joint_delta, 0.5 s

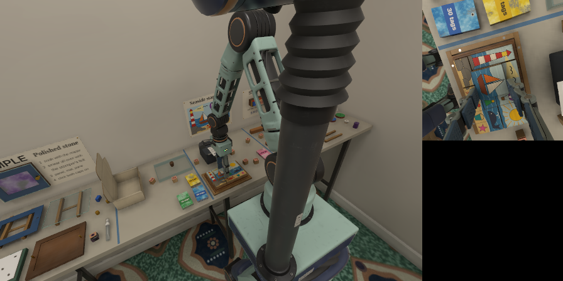R joints 6 29 10 129 -13 23 -74, 397 24 862, 0 0 -100, 100 -1 0, 55. Torso joints 380. Base. Camera -217 312 1519, 76 -30 -58, -44 -89 -11

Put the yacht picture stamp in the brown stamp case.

R495511495500496488504495 B500500500
